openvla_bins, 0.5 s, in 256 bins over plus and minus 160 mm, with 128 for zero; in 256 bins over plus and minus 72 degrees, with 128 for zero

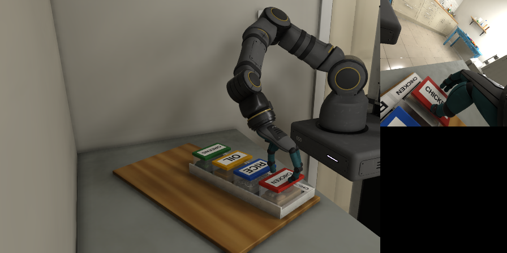R 213 105 780, 6 94 35, 64 23 -73, 40, tips 13 13 104, 18 65 105, 3 67 105. Base. Camera 467, -5 -94 -34

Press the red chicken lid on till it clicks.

129 134 130 128 128 128 112 128 121 129 128 132 129 128 128 129 128 128 128
